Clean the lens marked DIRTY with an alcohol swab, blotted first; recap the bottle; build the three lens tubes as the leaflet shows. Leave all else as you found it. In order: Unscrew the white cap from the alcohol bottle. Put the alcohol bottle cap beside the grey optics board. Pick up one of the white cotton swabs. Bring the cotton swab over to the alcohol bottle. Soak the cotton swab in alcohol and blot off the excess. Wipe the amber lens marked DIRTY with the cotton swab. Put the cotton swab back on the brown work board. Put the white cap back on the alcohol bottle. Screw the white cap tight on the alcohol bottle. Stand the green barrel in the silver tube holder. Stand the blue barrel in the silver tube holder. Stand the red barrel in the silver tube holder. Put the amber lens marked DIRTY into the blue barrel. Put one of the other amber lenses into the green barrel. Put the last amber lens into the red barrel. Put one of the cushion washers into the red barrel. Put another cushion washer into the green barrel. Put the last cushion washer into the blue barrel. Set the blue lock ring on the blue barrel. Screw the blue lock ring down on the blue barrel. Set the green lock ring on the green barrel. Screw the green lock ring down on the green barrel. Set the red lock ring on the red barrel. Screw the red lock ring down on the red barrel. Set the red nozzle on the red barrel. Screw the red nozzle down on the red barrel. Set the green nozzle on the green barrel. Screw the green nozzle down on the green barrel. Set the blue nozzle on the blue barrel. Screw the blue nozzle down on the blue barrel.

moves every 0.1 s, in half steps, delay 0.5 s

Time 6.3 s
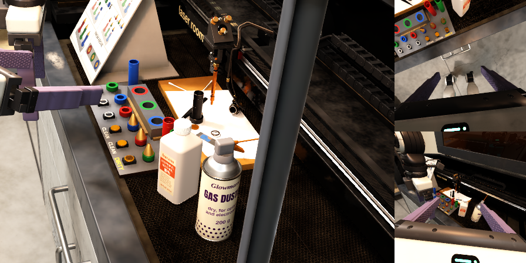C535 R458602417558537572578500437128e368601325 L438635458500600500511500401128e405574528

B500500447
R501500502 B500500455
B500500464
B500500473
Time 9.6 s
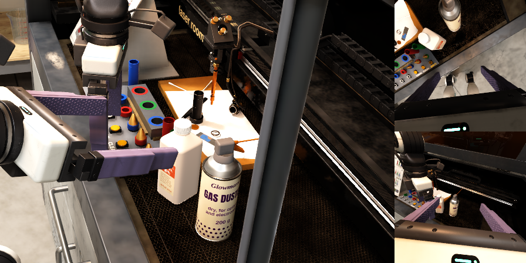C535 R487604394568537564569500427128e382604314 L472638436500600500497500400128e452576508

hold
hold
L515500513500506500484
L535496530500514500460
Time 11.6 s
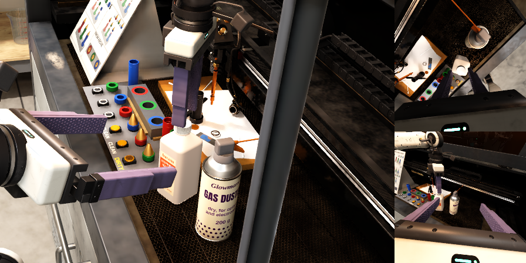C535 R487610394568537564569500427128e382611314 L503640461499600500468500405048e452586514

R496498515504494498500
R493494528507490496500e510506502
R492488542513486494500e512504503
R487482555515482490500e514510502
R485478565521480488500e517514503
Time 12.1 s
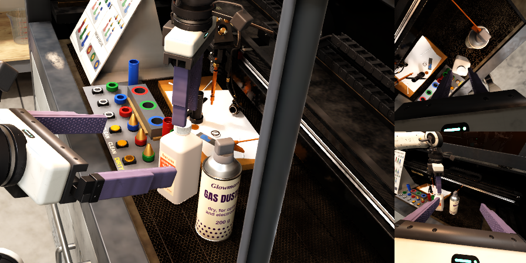C535 R487610394568537564569500427128e382611314 L503640461500600500468500405048e452586515

R484474568524480486500e523516506
R487468569527482487500e528516507
R489466568530486488500e531516509
R494468565530490488500e534514510
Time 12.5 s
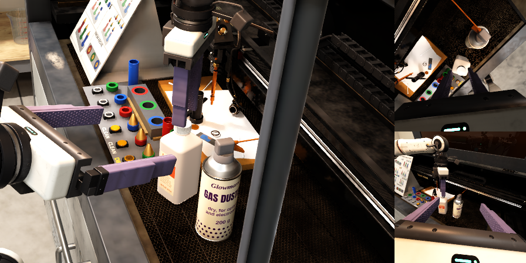C535 R486609400564532570574502432128e383613314 L503640461500600500468500405048e452586515

R502476559529494490500e539510512
R511486555524500495500e545506516
R517502549519506497500e543504515
R523520547512510501500
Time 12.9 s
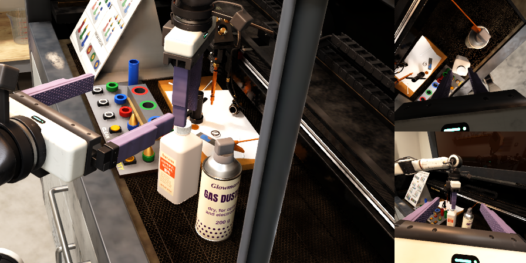C535 R483603415555513583583505444128e389616316 L503640461500600500468500405048e452586514

R527542542502512508500
R527560538492514511500e542486517
R523578533484516512500e540484518
R519598529477514516500e538484519
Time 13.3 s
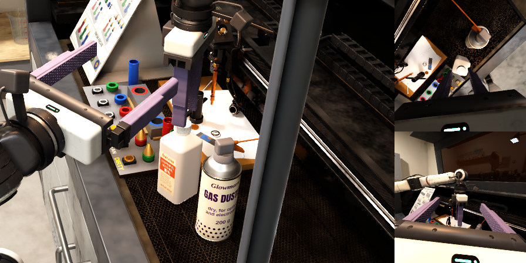C535 R484598428552491585586510449128e397618318 L503640461500600500468500405048e452586515

R512602521471512514500e533482517
R504604513467510514500e529478515
R496600506467508514500
R493590499469506513500
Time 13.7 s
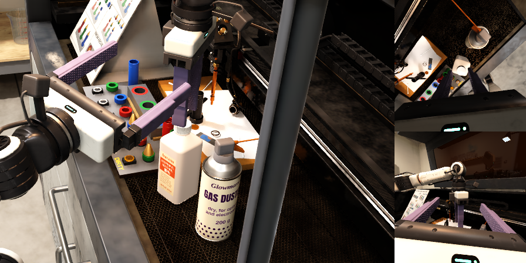C535 R490606437559491580580514442128e407617322 L503640461500600500468500405048e452586515

R491574495472504511500
R490558494478502509500
R493542495485500505500
R496522497491500504500
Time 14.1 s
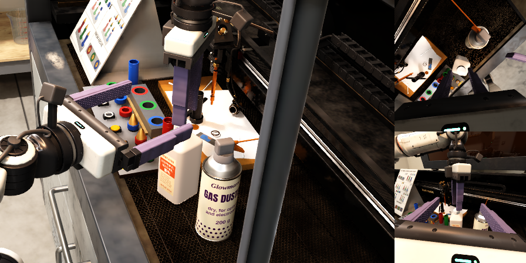C535 R492628442566514574573510432128e415614325 L503640461500600500468500405048e452586515

hold
R500500500
hold
hold
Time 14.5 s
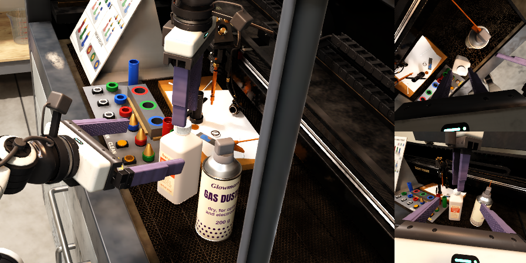C535 R491644442567533566570502429128e419609328 L503640461500600500468500405048e452586515

R507506514500500500488
R516512532500500500460 L500498500
R525516546
R530518552
R534522552
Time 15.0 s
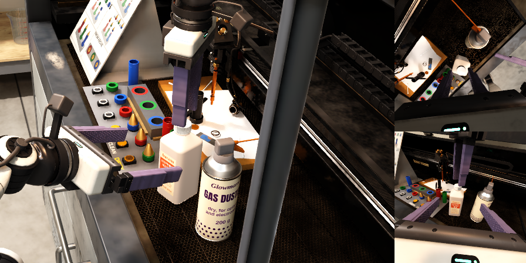C535 R490647441566537565570500429128e420608328 L503640461500600500468500405048e452586515

R537524553
R539524552
R541522547
R533520535
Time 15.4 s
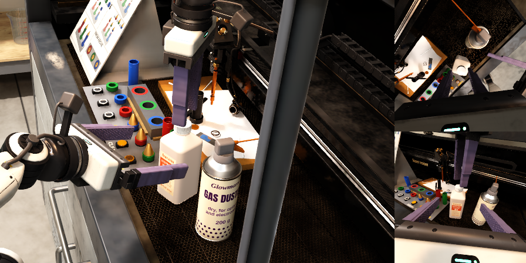C535 R493650447566537565570500429128e426610333 L503640461500600500468500405048e452586515

R524514526
R514508515 L499500498
R509504509
hold
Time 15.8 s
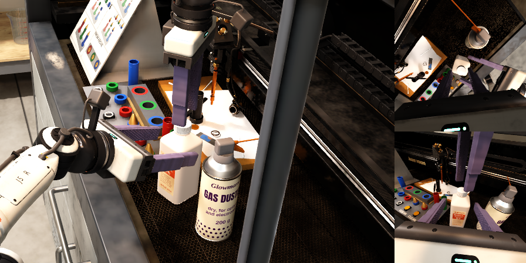C535 R501654457566537565570500429088e436615344 L503640461500600500468500405048e452586515

hold
R500500500500500500460
hold
hold
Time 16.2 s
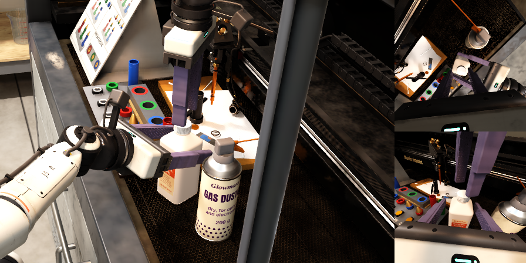C535 R507658465566537565570500429088e440617351 L503640461500600500468500405048e452586515

hold
hold
hold
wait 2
R498500501
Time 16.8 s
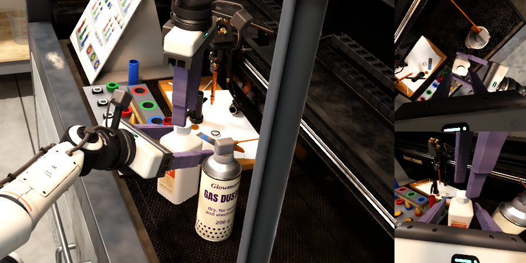C535 R508658465566537565570500429079e440617352 L503640461500600500468500405048e452586514

hold
hold
R500500500 L499516498
L498530496
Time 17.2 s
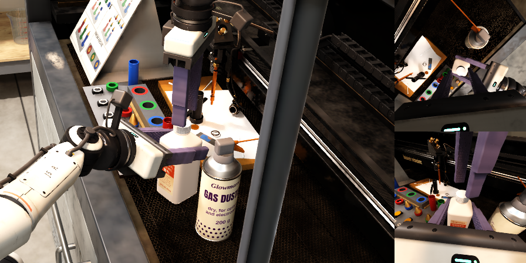C535 R508658465566537565570500429060e440617352 L503640461500600500468500405048e452586514

L499530498
L499522498
L500514500
L500510500
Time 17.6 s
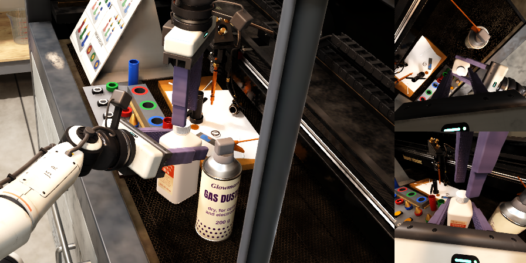C535 R508658465566537565570500429060e440618352 L503640461500600500468500405048e452586514

hold
hold
L501500502500500500472
hold
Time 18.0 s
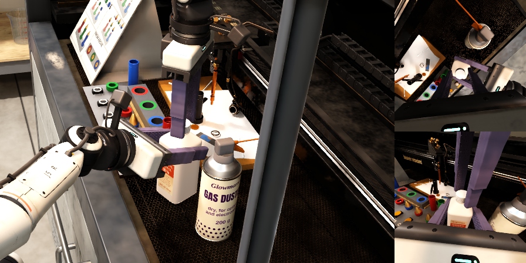C535 R508658465566537565570500429060e440617352 L503646460500600500468500405048e453588515

L500500500
hold
hold
hold
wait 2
